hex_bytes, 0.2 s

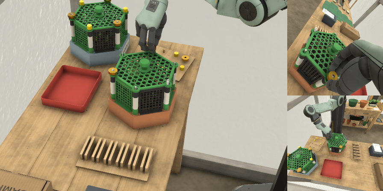R 51 845 1209, -2 100 2, -51 0 -86, 21, tips 20 34 149, 31 74 150, 9 74 151, -13 52 67. Camera 1038, 2 67 75, 100 -3 0

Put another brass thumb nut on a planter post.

7FF7FE80D8068038E6F26800800800800800800800800800800800800
